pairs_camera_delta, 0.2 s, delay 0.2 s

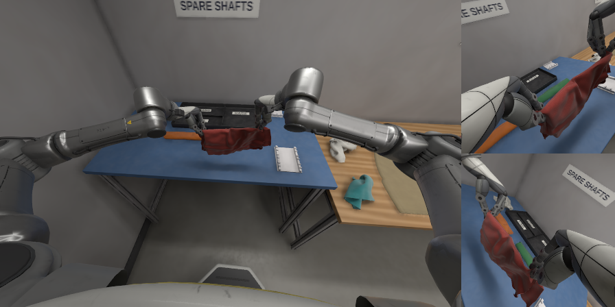R 111 -112 591, -4 60 80, -40 -75 54, 0, tips 17 38 133, 25 50 134, 7 52 136, -11 52 131. L -120 -92 644, 32 66 68, -35 74 -57, 0, tips 17 -43 135, 26 -53 135, 7 -53 136, -11 -51 131. Base. Head 5 48. Camera 629, 0 -67 -75

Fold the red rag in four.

R: position x=-4 y=+18 z=+16 rotation rx=-0.5 ry=+5.8 rz=+6.3 thumb thumb_x=+5 thumb_y=+37 thumb_z=-19 index index_x=-7 index_y=-20 index_z=-11 middle middle_x=-1 middle_y=-12 middle_z=-7 ring ring_x=+0 ring_y=+1 ring_z=+0 | L: position x=-11 y=-12 z=-14 rotation rx=+3.5 ry=-5.1 rz=+5.6 thumb thumb_x=+5 thumb_y=-41 thumb_z=-22 index index_x=-8 index_y=+23 index_z=-12 middle middle_x=-1 middle_y=+14 middle_z=-8 ring ring_x=+0 ring_y=-1 ring_z=+0
